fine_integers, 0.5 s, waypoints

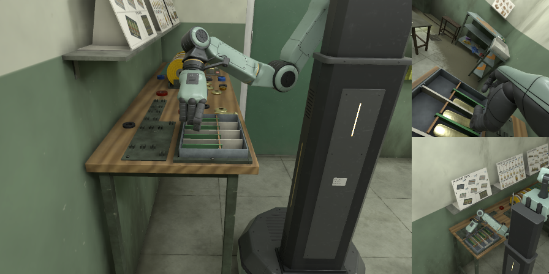R -225 493 82, 0 1 -100, -100 5 0, 23, tips 22 27 129, 22 86 131, 8 52 89, -14 48 80. Base. Camera -985 474 407, 90 -1 -43, 0 -100 2
-22493,49279,8152,-21571,22747,21,2300,2187,2717,12901,2215,8627,13091,807,5228,8927,-1362,4837,7951,0,0,0

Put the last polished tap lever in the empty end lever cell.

-22475,49232,8100,-21583,22747,11,2281,2191,2690,12903,2202,8635,13085,805,5291,8962,-1364,4889,7901,-1520,-1,7
